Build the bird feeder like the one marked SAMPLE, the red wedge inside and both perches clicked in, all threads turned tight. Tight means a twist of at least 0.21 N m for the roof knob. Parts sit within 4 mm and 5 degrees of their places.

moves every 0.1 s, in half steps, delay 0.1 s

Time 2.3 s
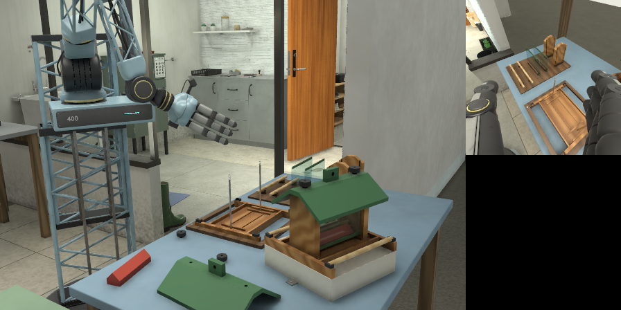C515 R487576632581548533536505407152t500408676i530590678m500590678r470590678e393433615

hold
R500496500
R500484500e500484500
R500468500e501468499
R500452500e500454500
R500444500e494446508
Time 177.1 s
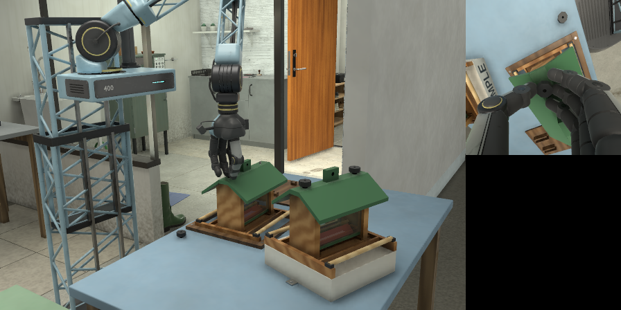C515 R497605596500600500454500589023t500478676i530515676m500524679r470515677e495441664

R499500501t500506498m500491497
R497500503t500502499m500497499
Rt500499500m500501500
R497500506i500501500r500501500
Ri500502500m500501500r500502500
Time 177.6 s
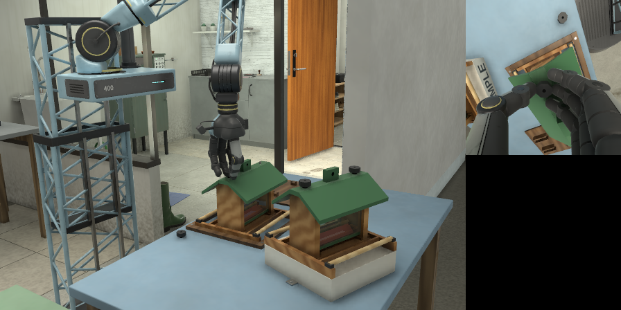C515 R497605597500600500454500589025t500476676i530515676m500525679r470515677e495441664

R497500503500496500500t500500499m500502500
R499502501500466500500t500498499i500504500m500504500r500504500
R499502501500432500500t500494499i500509501m500506499r500510500
R500500500500412500500t500492500i500511502r500511501e490484476
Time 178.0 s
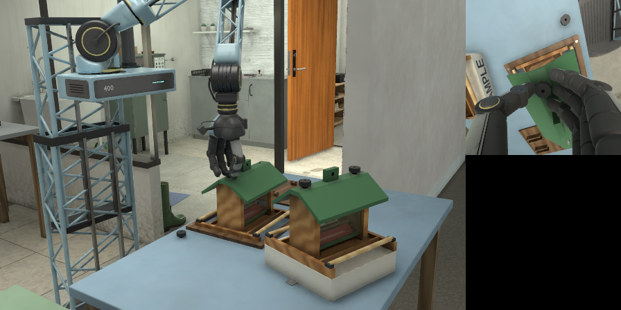C515 R497605597500600500442500581031t500473676i530518676m500527679r470518677e495440664

R499498499500410500500t500493500i500509502r500509501
R500500500500410500500t500497500m500499500
R499500499500410500500i500503500m500499500
R500498497500408500500t500501500i500502500e486480469
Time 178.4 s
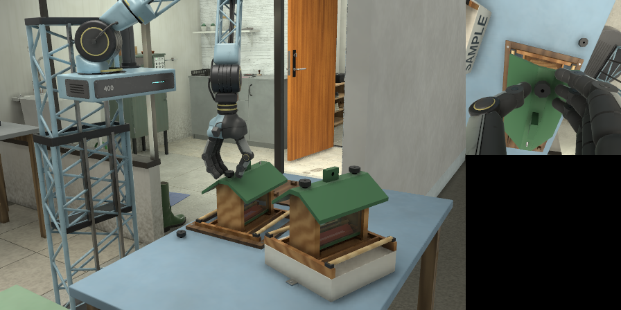C515 R497605597500600500405500531041t500467676i530528678m500530678r470528678e492437658

R499498499500406500500r500501500
R500500500500404500500
R500500500500404500500t500501500
R500500497500404500500
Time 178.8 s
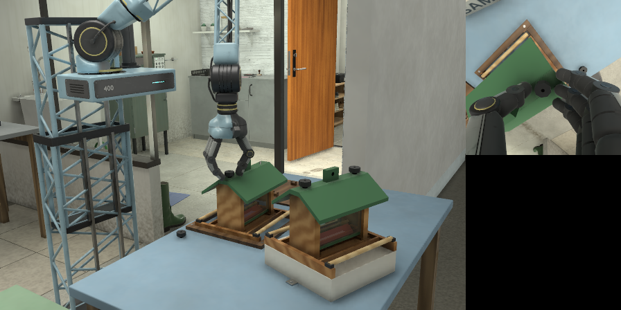C515 R497605597500600499406500467039t500467676i530529678m500530678r470529678e489433651

R500498500500402500500e480482457
R500498500501400501500
R500500500501396501500
R501500499500390500500
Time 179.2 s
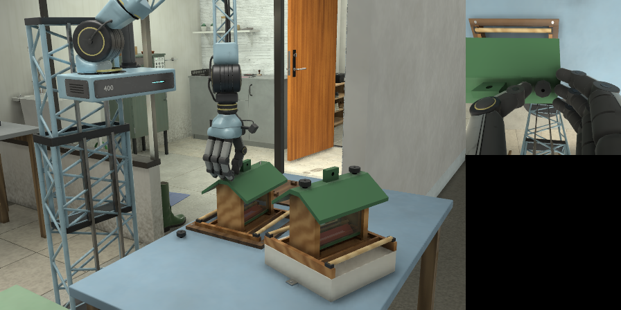C515 R497605597500600500448499414039t500468676i530529678m500530678r470529678e485429643

R501500499501384499500
R500500500500380500500
R500500500500376500500
R501498501500374500500
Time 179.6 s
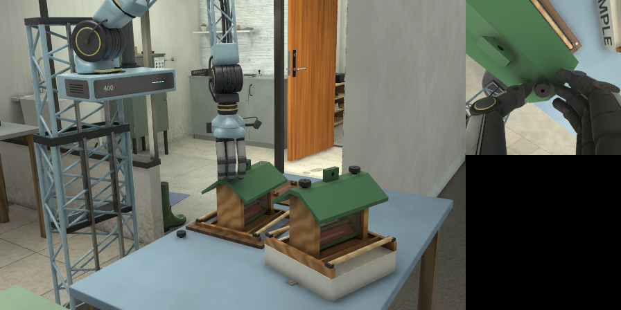C515 R498605597501600499527499404039t500468676i530529678m500530678r470530678e480425631

R500498500501374501500
R500500500501374501500
R501500501501374501500
R500500500500374500500
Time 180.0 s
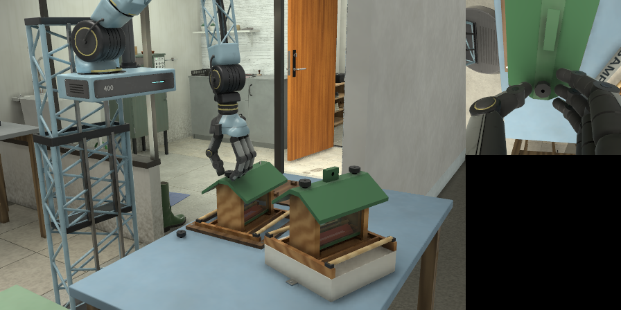C515 R498604597501600500592499460039t500468676i530529678m500530678r470530678e475424621

R499500501500374500500
R499500501500374500500
R500500500500374500500e482500467
R499500501500374500500
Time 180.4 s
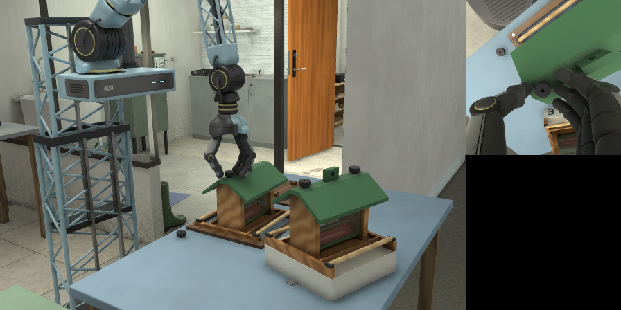C515 R498604597501600499589499546039t500468676i530529678m500530678r470530678e470423614

R499500501501376501500
R499500501501376501500
R499500499500374500500
R497500500500374500500e479502467
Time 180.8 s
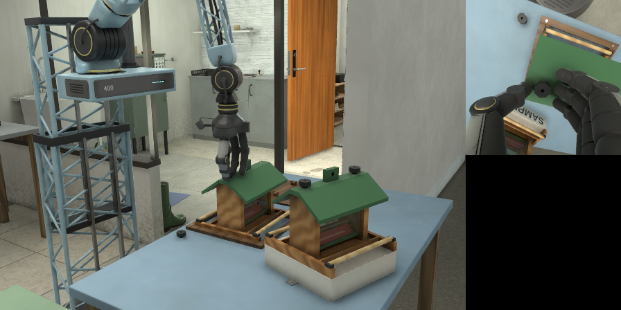C515 R498604597501600500522500598039t500468676i530529678m500530678r470530678e466423607

R500498500500374500500
R500500500500374500500
R499500499500374500500
R497500500500374500500e468512447
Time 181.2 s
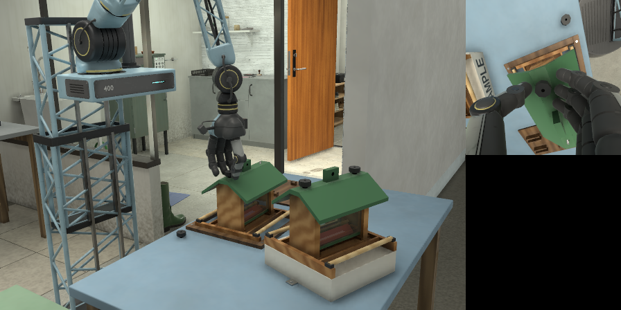C515 R498604597501600500430501571039t500468676i530529678m500530678r470529678e460425597

R500500500500396500500e472510455
R500500500501442499500
hold
R500500500
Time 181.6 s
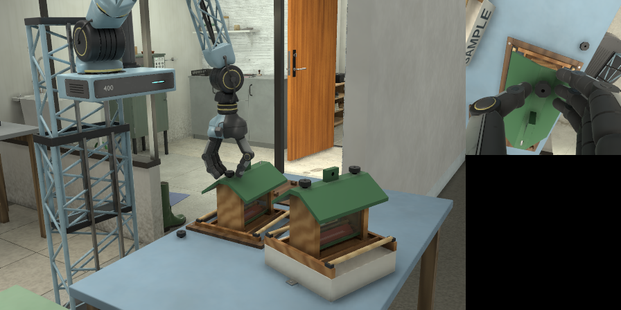C515 R498604597502600500405502530039t500468676i530529678m500530678r470529678e456426590

hold
hold
hold
R500498500500500500500t500503500i500498500m500497500r500497500
R500498500500498500500t500507500i500494500m500493500r500494500
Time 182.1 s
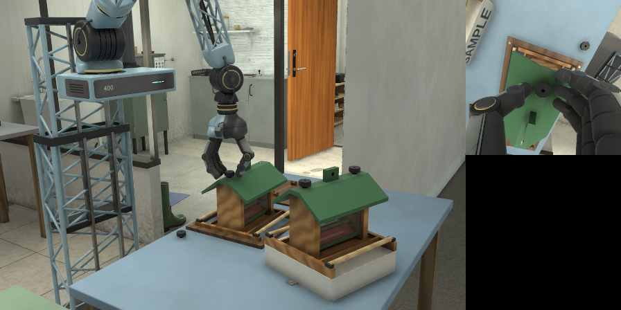C515 R498604597502600500405502531039t500468676i530529678m500530678r470529678e456426590

Rt500510500i500491500m500490500r500491500
Rt500503499i500499500m500499500r500499500
Rt500513496i500494498m500494498r500494498
R503500500t500523490i500489496m500488495r500489496
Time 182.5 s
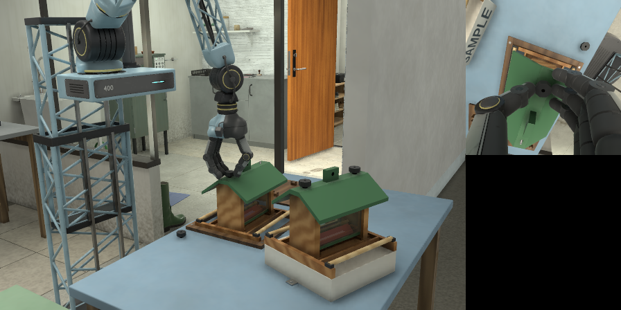C515 R498604597502600500405502530026t500474676i530524678m500524678r470523678e456426590

R504500499t500531485i500484495m500483494r500484494
R503500500500508500500t500527487m500482494r500488496
R499498499500548500500t500525488i500492498m500477493r500492498
R496498499500592500500t500522490i500497500e529486547
